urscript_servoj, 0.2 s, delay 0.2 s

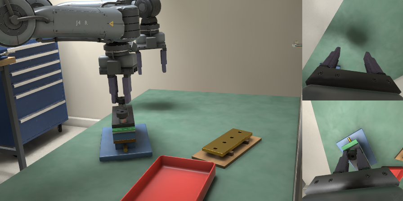R joints -2 2 -36 92 -71 -90 -143, 261 3 973, 0 0 -100, 94 -33 0, 27. L joints -7 -4 8 102 -43 -95 -55, 374 220 1002, 0 0 -100, 100 0 0, 72. Torso joints 712. Base. Camera 258 -910 1237, 9 95 -29, 99 -11 -6
servoj([-0.0272, 0.0291, -0.6295, 1.6054, -1.2435, -1.5652, -2.4988]) # right
rq_move(182) # right
servoj([-0.1256, -0.0764, 0.1329, 1.7749, -0.7570, -1.6612, -0.9605]) # left
rq_move(60) # left
set_torso([0.712])
set_base([0.000, 0.000, 0.0000])

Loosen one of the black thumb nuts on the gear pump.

servoj([-0.0266, 0.0290, -0.6297, 1.6050, -1.2448, -1.5647, -2.4980]) # right
rq_move(152) # right
set_base([0.000, 0.000, -0.0001])
